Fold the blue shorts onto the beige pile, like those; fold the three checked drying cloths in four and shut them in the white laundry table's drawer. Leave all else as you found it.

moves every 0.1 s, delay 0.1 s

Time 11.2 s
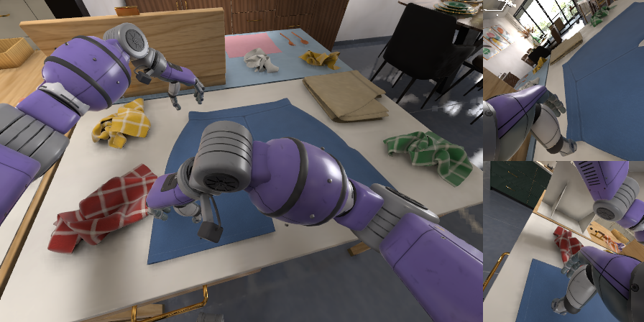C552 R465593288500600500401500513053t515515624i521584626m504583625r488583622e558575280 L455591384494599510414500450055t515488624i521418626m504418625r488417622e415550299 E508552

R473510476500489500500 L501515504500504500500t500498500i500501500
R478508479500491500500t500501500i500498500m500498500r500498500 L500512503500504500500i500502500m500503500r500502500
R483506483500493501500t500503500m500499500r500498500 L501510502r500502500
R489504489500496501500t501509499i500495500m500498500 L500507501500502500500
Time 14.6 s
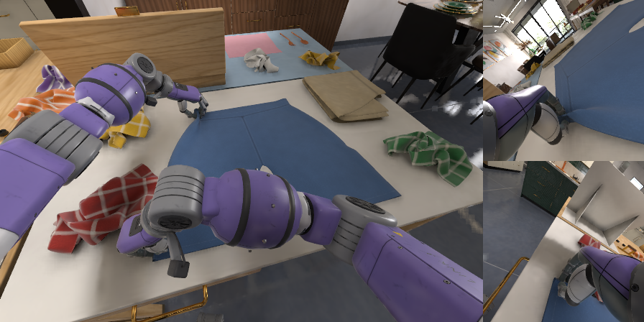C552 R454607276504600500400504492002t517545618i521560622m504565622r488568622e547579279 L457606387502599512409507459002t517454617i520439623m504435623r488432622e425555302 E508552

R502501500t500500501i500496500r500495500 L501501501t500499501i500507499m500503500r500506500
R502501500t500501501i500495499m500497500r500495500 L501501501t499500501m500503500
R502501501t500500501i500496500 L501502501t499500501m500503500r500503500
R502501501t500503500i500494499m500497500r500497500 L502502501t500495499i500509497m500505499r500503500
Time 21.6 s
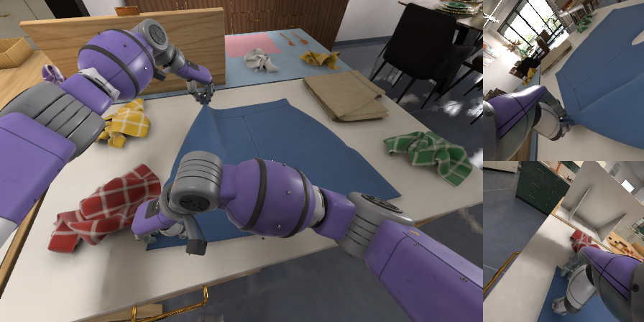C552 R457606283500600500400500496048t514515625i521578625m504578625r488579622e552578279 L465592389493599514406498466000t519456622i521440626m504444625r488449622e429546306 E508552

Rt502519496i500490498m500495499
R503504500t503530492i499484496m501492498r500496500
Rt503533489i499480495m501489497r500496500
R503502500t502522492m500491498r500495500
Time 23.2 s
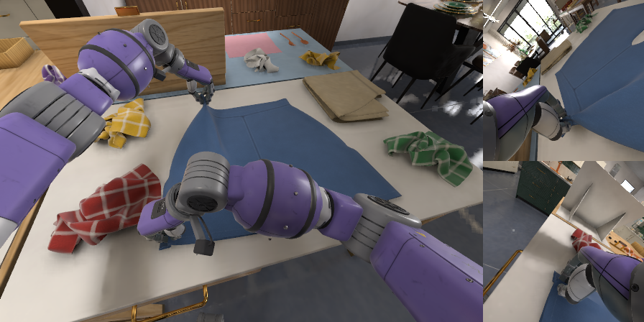C552 R460606283500600500400500496001t516543621i521558624m504559624r488558622e554578278 L465592389493599514406498466000t519456622i521440626m504444625r488449622e429546306 E508552

Rt503525487i499483493m500492497
R503502500t503525486i499482493r500498500
Rt504526486i500481492m501492497r500498500
R503502501m501491497r500498500
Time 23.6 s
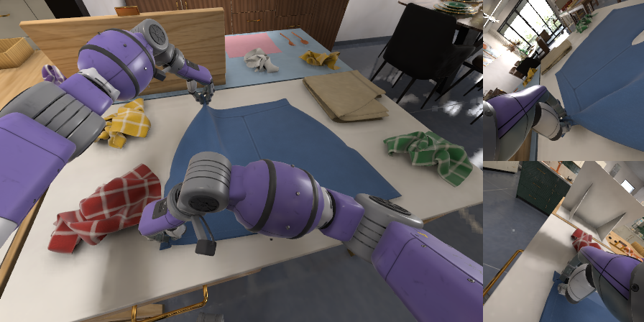C552 R460606283500600500400500496000t516543621i520558624m504558624r487557621e555578278 L465592389493599514406498466000t519456622i521440626m504444625r488449622e429546306 E508552

Ri500480492r500498500
Rr500498500
Rt504527486
R501503500t503528485i498480491m500491496r500498500
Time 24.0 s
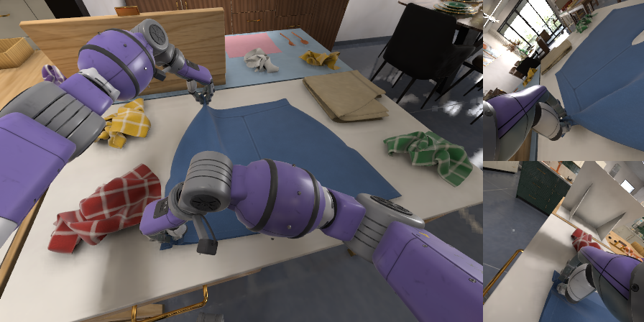C552 R461606283500600500400500496000t517543621i522558625m504557624r487555622e555578278 L465592389493599514406498466000t519456622i521440626m504444625r488449622e429546306 E508552

hold
Ri497479491m500490496
Rm501490496
Rr500499500
R502500500t504528485i493484493m501490496r500498500
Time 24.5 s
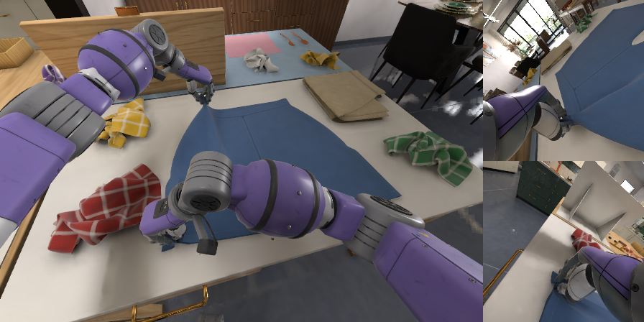C552 R461606283500600500400500496000t515545621i528552623m503557624r487553622e555578278 L465592389493599514406498466000t519456622i521440626m504444625r488449622e429546306 E508552

R503496500i492487494 L501499500
R503491500500499500500m501489495
R504487500t505527485i492486493m501488495r500498500 L501498501
R505483500500498500500i495483492 L501498501
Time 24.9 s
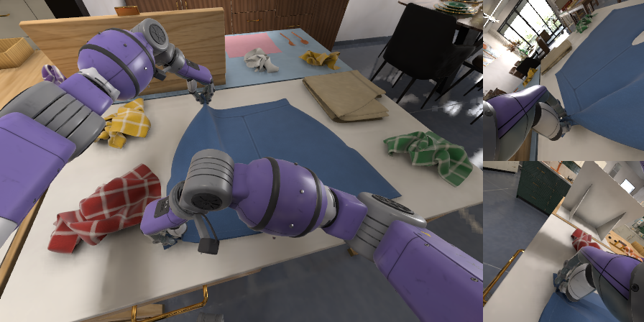C552 R462605283500600500400500495000t513547621i524553624m503558625r487552622e556577278 L466591389493599514406498466000t519456622i521440626m504444625r488449622e429546306 E508552

R507481500i497482491 L502498501
R508480501500498500500i497481491m502487494 L502498500
R510481501500498500500t507527485 L503498500
R511482501500498500500 L503498501
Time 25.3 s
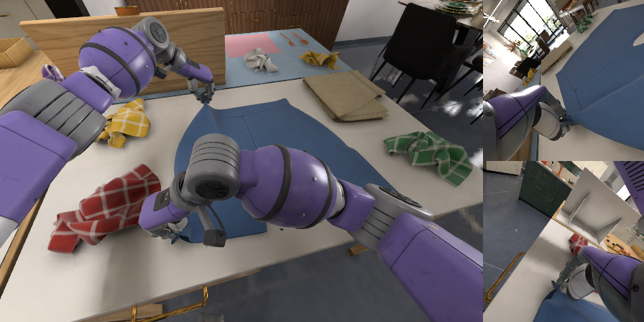C552 R464597283500600500400500493000t511547621i521554625m502558626r487551622e557574281 L466591389493599514406498466000t519456622i521440626m504444625r488449622e430546306 E508552

R512482501500498501500 L503498501
R512483501499498501500r500499499 L502498500501500501500
R513483502499498501500 L502498500
R513484502500498501500 L503499501
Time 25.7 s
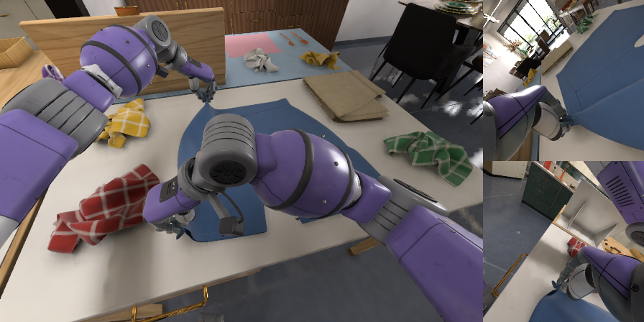C552 R469590283499600500401499490000t511547621i521554625m502558626r487551622e561571282 L467590390493599514406498466000t519456622i521440626m504444625r488449622e430545307 E508552

R514484502500498502500 L504498501500500501500
R515485502500498502500 L504498501
R516486502499498502500 L503498500501500501500
R516486502499498502500 L503499500501501501500
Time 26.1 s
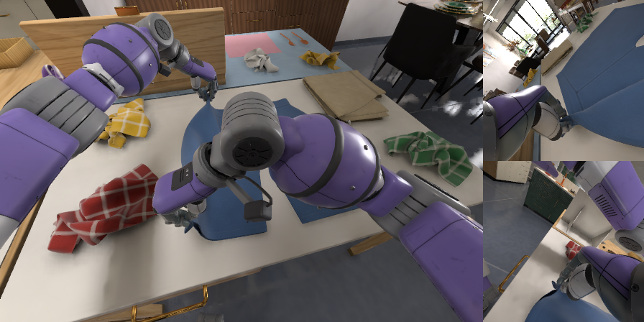C552 R475583284496600500401496487000t511547621i521554625m502558626r487550621e566568283 L469589390491599515406497466000t519456622i521440626m504444625r488449622e431545307 E508552

R516487503500499502500 L503499500501501502500
R515489502500499502500 L504498501
R513491501499499502500 L504498501
R510493502499499502500 L502499500500500501500
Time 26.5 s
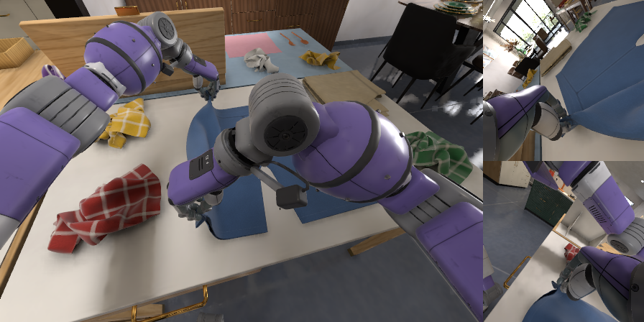C552 R481578285493600499401493485000t511547621i521554625m502558626r487550621e572566282 L470588390490598516406496467000t519456622i521440626m504444625r488449622e431544307 E508552

R507496501 L501500500
R504498500
L501500500
hold
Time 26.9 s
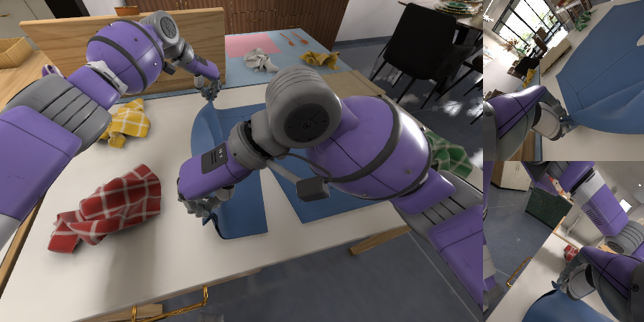C552 R485576286491600498402491484000t511547621i521554625m502558626r487550621e575566281 L471588390489598516406495467000t519456622i521440626m504444625r488449622e432544307 E508552

hold
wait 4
B501498500
B503493500
B505487500
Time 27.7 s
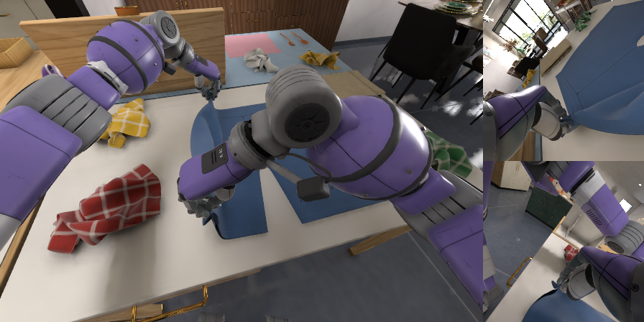C552 R485576286492600498402491484000t511547621i521554625m502558626r487550621e575566281 L471588390489598516406495467000t519456622i521440626m504444625r488449622e432544307 E508552

Lm500504498 B507482500
B509478500
B511473500
R501500501 B513470500
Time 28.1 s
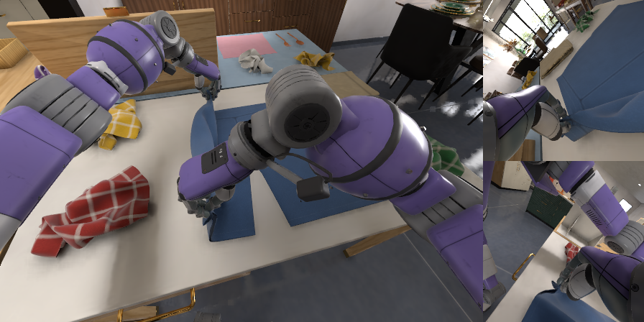C552 R485576286492600498402491484000t511547621i521554625m502558626r487550621e574566281 L471588390489598516406495467000t519456622i521440626m504444625r488449622e431544307 E508552

B514467499
B515464499
B515463500
B516461500
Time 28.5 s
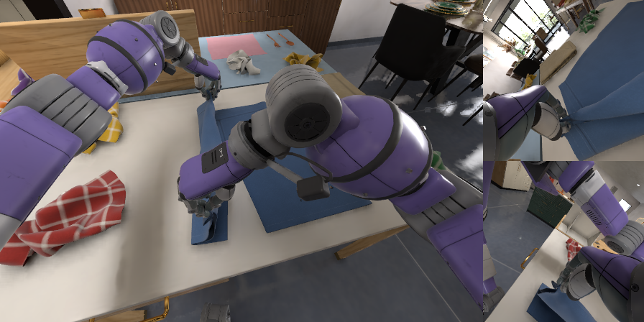C552 R485576286492600498402491484000t511547621i521554625m502558626r487550621e573566280 L471588390489598516406495467000t519456622i521440626m504444625r488449622e430544307 E508552

B516461500
B516461500
B515463500
B514465499
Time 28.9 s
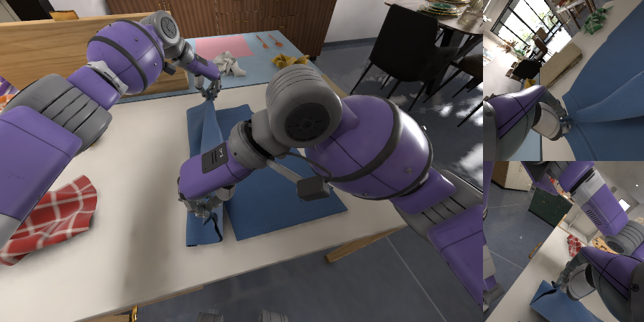C552 R485576286491600498402491484000t511547621i521554625m502558626r487550621e573566280 L471588390489598516406495467000t519456622i521440626m504444625r488449622e430544307 E508552

B513468499
B512472500
B511475500
B509479500
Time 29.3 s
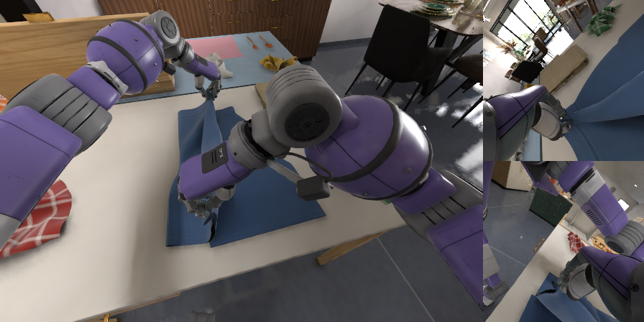C552 R484576286491600498402491484000t511547621i521554625m502558626r487550621e573566280 L471588390489598516406495467000t519456622i521440626m504444625r488449622e431544307 E508552

B507483500
B504489500
B502495500
hold
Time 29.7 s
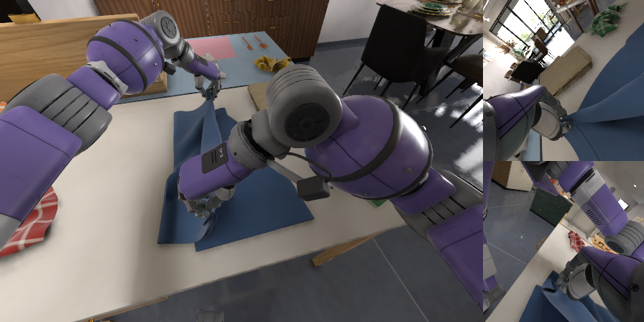C552 R484576286491600498402491484000t511547621i521554625m502558626r487550621e574566281 L471588390489598516406494467000t519456622i521440626m504444625r488449622e431544307 E508552

hold
hold
hold
hold
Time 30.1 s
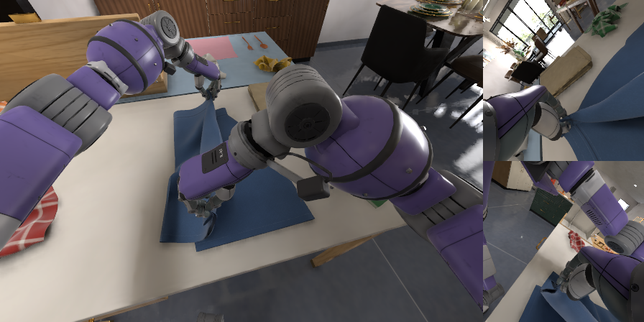C552 R485576286491600498402491484000t511547621i521554625m502558626r487550621e575566281 L471588390489598516406495467000t519456622i521440626m504444625r488449622e432544307 E508552

hold
hold
R504500501500499501500
R508500501 L501501500500501501500
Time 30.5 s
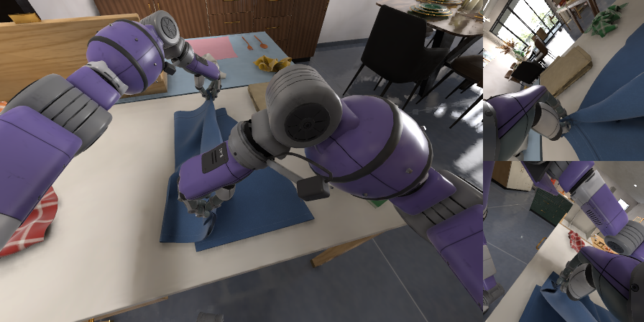C552 R485576286491600498402491484000t511547621i521554625m502558626r487550621e575566281 L471588390489598516406495467000t519456622i521440626m504444625r488449622e432544307 E508552

R513501502500498502500 L502503500500501502500
R517502504499497503500 L502504500501502503500
R522503505499496504500 L502504500501502503500
R524504505499496504500 L502505500501502503500
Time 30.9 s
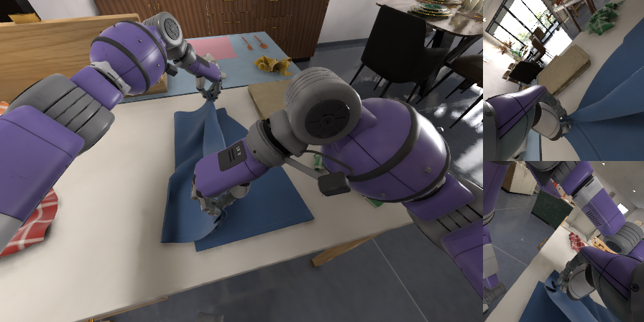C552 R490576287488599497403488481000t511547621i521554625m502558626r487550621e580567278 L471589390486598517405492469000t519456622i521440626m504444625r488449622e433544308 E508552

R526505505499496505500 L503505500501502504500
R525507505499495505500 L503506500501503504500
R525508505499495505500 L503506500501503504500
R525509505499496505500 L503506500501502504500
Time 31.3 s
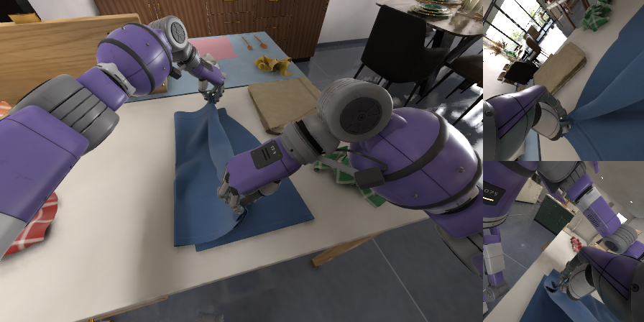C552 R500578289481598495405480475000t511547621i521554625m502558626r487550621e588569270 L472592390482596519405488472000t519456622i521440626m504444625r488449622e435544308 E508552

R525510505498496505500 L503507500501502505500
R524511505498496505500 L503507501501502505500
R524512505498496506500 L503507501501502505500
R524513505498496506500 L503507500501502505500
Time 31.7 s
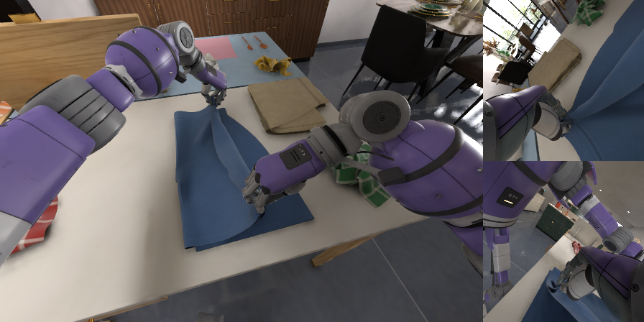C552 R510583291474596492409472470000t511547621i521554625m502558626r487550621e595570262 L473595391476595521405481474000t519456622i521440626m504444625r488449622e437545308 E508552

R523514504498496506500 L503508500501503505500
R520515504498496506500 L502508500501502505500
R519518504497497506500 L502508500501502505500
R518519504497497506500 L503508500501502505500
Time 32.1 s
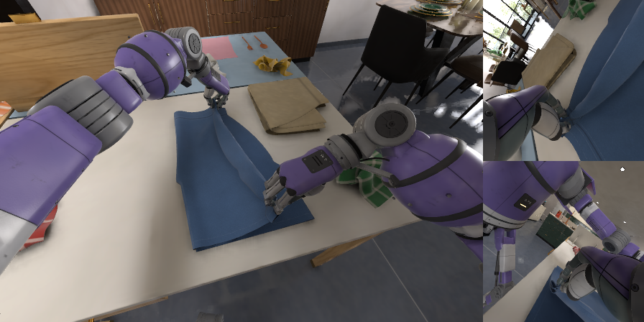C552 R519589292465593487414463466000t511547621i521554625m502558626r487550621e598572255 L474598391470592523406475477000t519456622i521440626m504444625r488449622e440545309 E508552

R517521503497497505500 L503507501501502505500
R516521503498497505500 L503507501501501504500
R513519502498498505500 L502506500501501504500
R511517502498498504500 L501506500501501504500
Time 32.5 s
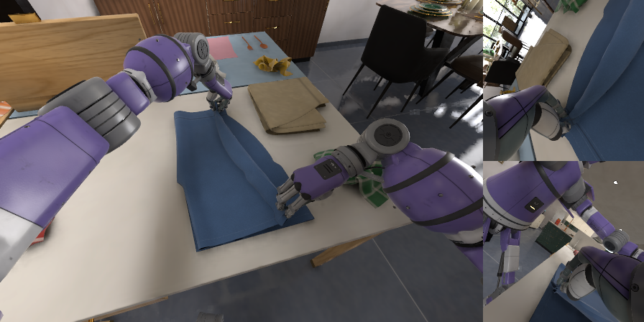C552 R526597294458589482418455464000t511547621i521554625m502558626r487550621e599575251 L475601391464590525407469479000t519456622i521440626m504444625r488449622e443546309 E508552

R508513501498499503500 L501505500501501503500
R506510501499499502500 L501504500
hold
hold
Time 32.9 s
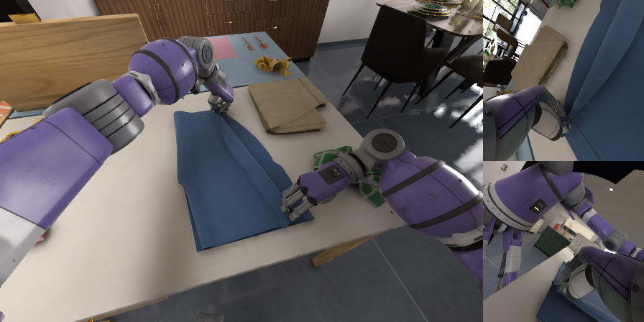C552 R529602294454587480421450464000t511547621i521554625m502558626r487550621e598576250 L475602391462588526408466479000t519456622i521440626m504444625r488449622e444546309 E508552

R500500500500500500500
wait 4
Rt507519491i499486494m502489496r500501500 Lt498494498i499511497m500503499r499498500
R501500500t505502499i499496498m502495498r500505500 L501500500t497503501i500505498m500499500r499494500
Rt504489502i499505500m502501499r500509500 Lt496509502i500501499m500496500r500492500
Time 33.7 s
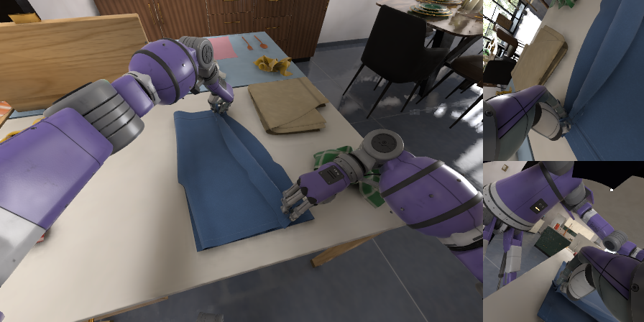C552 R529602294454587480421450464000t511547621i522554625m502558626r487551622e597577250 L475602391462588526408466479000t519456622i521441626m504444625r488449622e444546309 E508552

R502500500t504489503i498504501m502499499r501506500 L502500501t496509502i500500499r500493500
R502500501t505485503i499508501m501504499r500508500 L502500501t497511501i500496499m500494500r500493500
R503500501t502492502i500505501m500503500r500503500 L503500501t499505500i500497500m500497500r500497500
R503500501t500493500i500506500m500506500r500506500 L503500501t500505500i500495500m500495500r500495500
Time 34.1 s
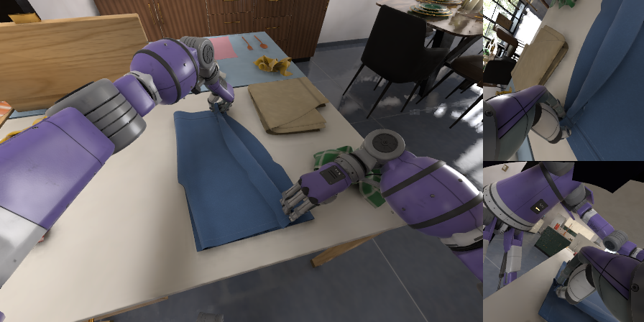C552 R529602294454587480421450464008t515535624i521559626m504558625r488559621e598576250 L476602391462588526408466479010t515466624i521441625m504440625r487440622e445546309 E508552

R503500501t499500500i500501500m500502501r500502500 L504500501t500502500m500498500
R503500501t499496499i500505499m500506500r500506500 L504500501t500504500i500495500m500495500r500494500
R504500501t500499500i500501500m500502500r500502500 L504500501i500497500m500498500r500497500
R505500501t500494500i500506500m500506500r500506500 L504500501t500505500i500495500m500495500r500495500
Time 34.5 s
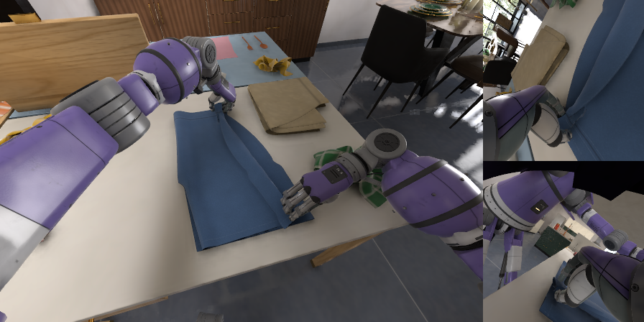C552 R531602295454587480421450464019t515530625i521563626m504563626r487564621e598576250 L477602392462588526408466479020t515471624i521436625m504436625r487435622e447546309 E508552

R505500501t500498500i500502500m500502500r500502500 L505499501t500503500i500498500m500498500r500498500
R506499501t500494500i500506500m500506500r500506500 L506499501t500505500i500495500m500495500r500495500
R507499502500501499500t500499500i500501500m500501500r500501500 L507498501500500499500t500503500i500498500m500498500r500498500
R510498503501501497500t500494500i500506500m500506500r500506500 L509497501500499498500t500506500i500494500m500494500r500494500
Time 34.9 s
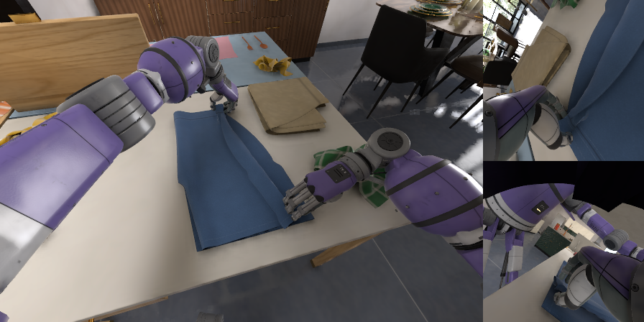C552 R533602295454587480421450464028t515526624i521568625m504568625r487569622e599576250 L479602392462588526408466479029t515475624i521432625m504431625r487431622e449545309 E508552

R513496504501501496500t500498500i500502500m500502500r500502500 L512496501500498496500t501502500i500498500m500498500r500498500
R514494505502502496500t500493500i500507500m500506500r500506500 L513494501500497495500t501506500i500494500m500494500r500494500
R514493505502503495500t500498500i500501500m500501500r500501500 L512493501500497495500t500502500i500498500m500498500r500498500
R513492505503503494500t500493500i500506500m500506500r500506500e510488499 L511491500500497494500t500506500i500494500m500494500r500494500
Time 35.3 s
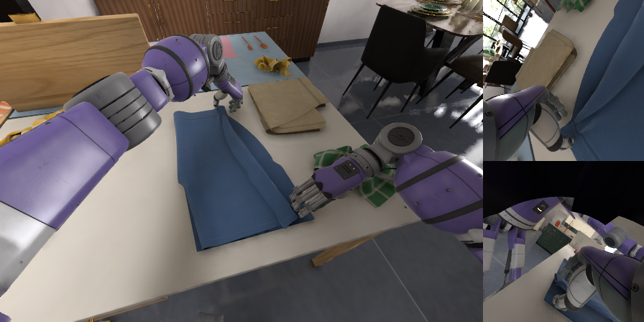C552 R538600297458589482418454465037t515521624i521573625m504573625r487574622e601573250 L484601392465590525407471477038t515479624i521427625m504427625r487426622e452544310 E508552

R512490505503504494500t500498500i500501500m500501500r500501500e511487499 L509490498500496493500t500502500i500498500m500498500r500498500
R509486505502506493500t500493500i500507500m500507500r500507500 L506487495500494492500t500506500i500494500m500494500r500494500
R505482506502508493500t500499500i500501500m500501500r500501500 L503484492500492492500t500502500i500498500m500498500r500498500
R503478507502510492500t500494500i500506500m500506500r500506500 L502480490500490491500t500506500i500495500m500495500r500495500
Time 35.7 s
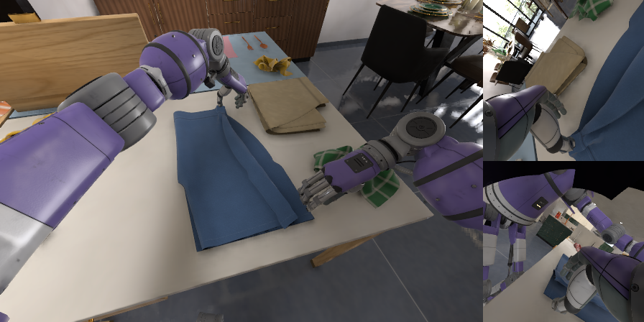C552 R543596299465593488413463469046t515516624i521577626m504577625r487578622e605568249 L488596392472593524406479471047t515484624i521422625m504422625r487421622e448545309 E508552

R501476507502512493500 L501478489499489491500e472501496
R501473508502514493500 L502477488499488491500i500497500
R500474507502514493500 L502478488499488492500
R499477507501513494500t500497500i500503500m500503500r500503500 L502481489500489493500t500502500i500497500m500497500r500497500
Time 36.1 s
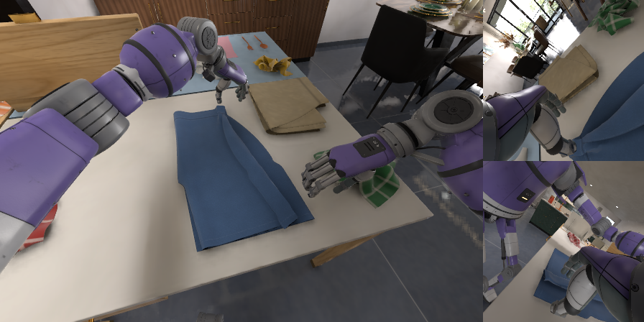C552 R544585303475597496404475486058t515511624i521583626m504583625r487583622e610561248 L490586386482596519411492455058t515490624i521417625m504417625r487417622e435546307 E508552

R498481506500511495500t500498500i500502500m500502500r500502500 L502483491500491494500i500498500m500498500r500498500
R498485505500508497500t500498500i500502500m500503500r500503500 L501487493500493495500t500502500i500498500m500498500r500498500
R499489503500505498500m500501500r500501500 L501491495500495496500i500499500r500499500
R500494502500503499500 L500496497
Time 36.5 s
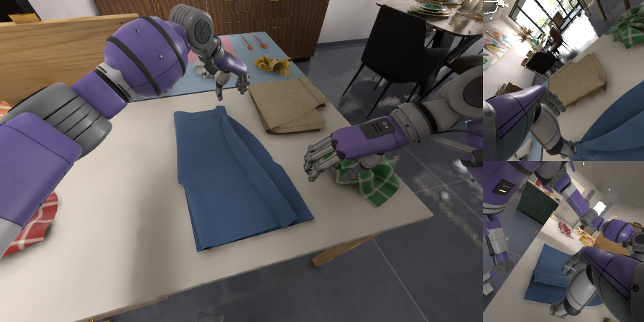C552 R544578305481598500402481498062t515509624i521585626m504585625r487586622e611559249 L490580383487598518416499445061t515491624i521415625m504415625r487415622e430547306 E508552

hold
R500500500
hold
hold
R497500501500502499500 L499499499499499500500
